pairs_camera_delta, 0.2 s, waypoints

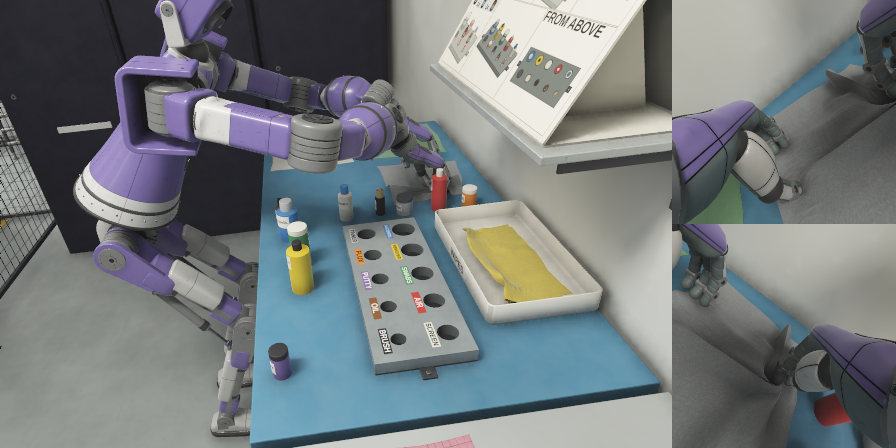R 230 -88 1223, 8 85 52, 99 -13 6, 0, tips 9 62 118, 22 56 124, 4 75 124, -13 65 122. L 233 -173 1360, 9 85 53, -100 7 5, 45, tips 15 -16 124, 21 -77 125, 4 -77 126, -12 -78 122. Base. Camera 597, -8 -85 -52

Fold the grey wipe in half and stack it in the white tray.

R: position x=+0 y=+0 z=+0 thumb thumb_x=+9 thumb_y=+13 thumb_z=-7 index index_x=-1 index_y=-10 index_z=-4 middle middle_x=+0 middle_y=-3 middle_z=+0 ring ring_x=+0 ring_y=+0 ring_z=+0 | L: position x=+1 y=+4 z=+2 grip=+1 thumb thumb_x=+0 thumb_y=+0 thumb_z=+0 index index_x=+0 index_y=-1 index_z=+0 middle middle_x=+0 middle_y=+0 middle_z=+0 ring ring_x=+0 ring_y=+0 ring_z=+0
